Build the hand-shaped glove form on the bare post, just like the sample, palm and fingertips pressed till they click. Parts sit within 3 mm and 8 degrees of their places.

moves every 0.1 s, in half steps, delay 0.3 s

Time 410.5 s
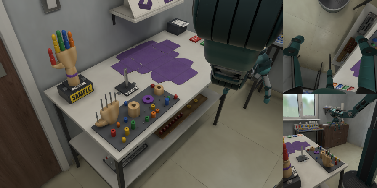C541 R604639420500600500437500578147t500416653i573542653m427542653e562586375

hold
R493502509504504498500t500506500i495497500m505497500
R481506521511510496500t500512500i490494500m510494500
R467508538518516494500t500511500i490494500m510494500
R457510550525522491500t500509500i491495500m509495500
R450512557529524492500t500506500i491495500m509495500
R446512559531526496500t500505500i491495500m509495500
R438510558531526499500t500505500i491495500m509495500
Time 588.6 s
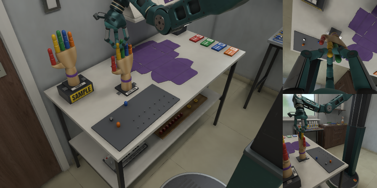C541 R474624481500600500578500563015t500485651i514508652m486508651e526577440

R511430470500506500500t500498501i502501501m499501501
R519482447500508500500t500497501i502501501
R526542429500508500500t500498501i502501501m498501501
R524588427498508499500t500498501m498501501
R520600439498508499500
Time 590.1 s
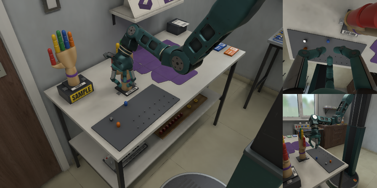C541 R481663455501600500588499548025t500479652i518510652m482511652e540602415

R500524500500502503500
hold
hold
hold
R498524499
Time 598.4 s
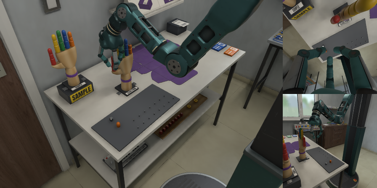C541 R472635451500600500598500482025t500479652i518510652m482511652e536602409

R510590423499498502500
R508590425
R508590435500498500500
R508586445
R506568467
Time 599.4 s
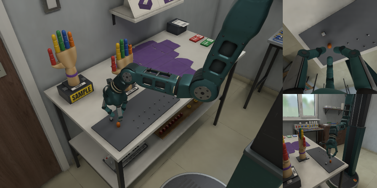C541 R475677419500600500599500484025t500479652i518510652m482511652e553610390

R499526502
R498550503
R499556502
R499542502
R500524500
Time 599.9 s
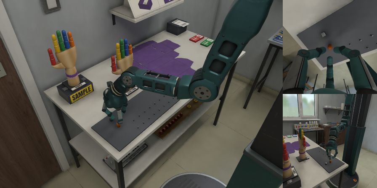C541 R475681419500600500599500484025t500479652i518510652m482511652e552610390

R500508500
hold
hold
Rt500504500i496497500m504498500
hold
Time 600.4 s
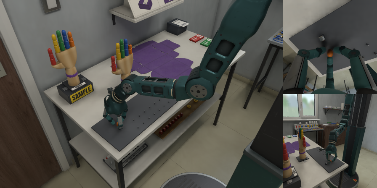C541 R475688419500600500599500484025t500479652i518510652m482511652e550610391

Rt500504501i495497500m504498500
Rt500504501i495497500m504498500
Rt500504500i495497500m504498500
Rt500506500i499500500m501500500
Rt500510495i487493492m512493493
Rt500519489i476486482m524486483
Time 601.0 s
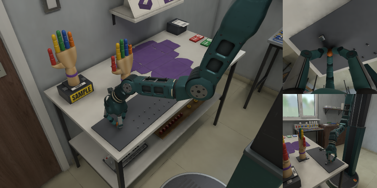C541 R475688419500600500599500484015t500484653i513508653m485508653e550610391

Rt500525483i468481473m532482474
Ri469482474m531482475
R504488508i469482475m531483476
R508468522
R515446540
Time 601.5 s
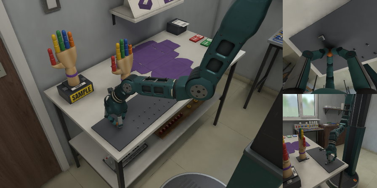C541 R475688419500600500599500484010t500487652i511506652m487507652e550610391

R521426557
R528414568
R531410573
R532410572500498500500
R532408569
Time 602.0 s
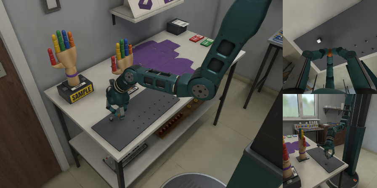C541 R477678426500600500599500484010t500487652i511506652m487507652e552610392

R533408567
R533406567500500497500
R532406566
R529406566
R523408567
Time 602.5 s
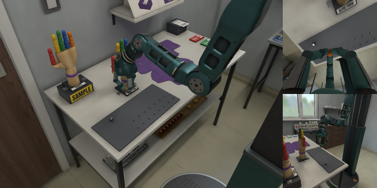C541 R486655444499600500599501485010t500487652i511506652m487507652e552609398

R518408571
R513408574
R509412579
R500422587
R489434594t500523485i469483475m531483476
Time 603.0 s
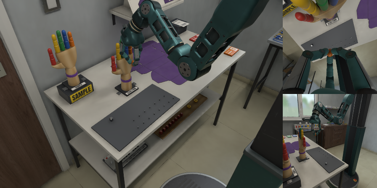C541 R493631462500600500599500485010t500487652i511506652m487507652e546604412

R477458597i469483475m531483476
R467490594i469484475m531484476
R468516572i469484475m531484476
R480532541i469484475m531484476
R490530515i469484475m531484476
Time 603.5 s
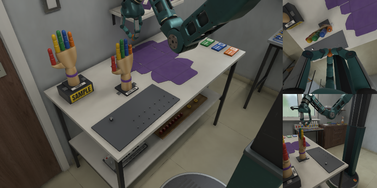C541 R492613484500600499599500485010t500487652i511506652m487507652e538590433

R498518503i469484475m531484476
Ri468484475m531484476
Ri468484475m531484476
Ri468484475m531484476
R500506500i468484475m531484476
